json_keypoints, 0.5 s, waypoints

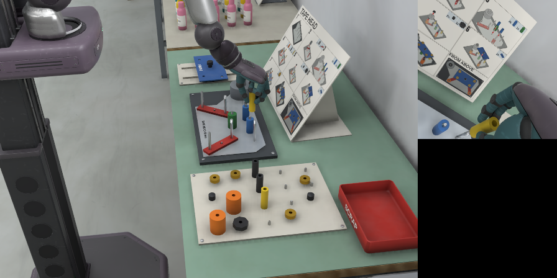R 551 -9 152, 0 0 -100, 100 -3 0, 10, tips 15 34 124, 24 59 125, 6 59 125, -10 42 56, -22 42 51. Base. Camera 330 -1174 845, 7 82 -57, 99 -11 -3
{"arm": {"points": [551.0, -8.8, 271.8, 536.1, -8.6, 151.8, 565.8, -9.3, 151.8], "thumb": [14.8, 34.4, 124.0], "index": [23.6, 59.0, 125.2], "middle": [6.0, 59.4, 124.8], "ring": [-10.4, 42.2, 55.9], "little": [-22.0, 42.1, 50.7]}, "base": [0.0, 0.0, 0.000]}

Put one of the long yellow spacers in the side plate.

{"arm": {"points": [559.1, 154.8, 251.4, 549.7, 152.4, 131.4, 568.9, 157.8, 131.4], "thumb": [15.1, 43.3, 121.2], "index": [22.7, 54.7, 123.3], "middle": [6.0, 55.8, 123.3], "ring": [-10.6, 42.4, 55.8], "little": [-21.5, 41.7, 50.8]}, "base": [-0.2, 0.0, 0.000]}
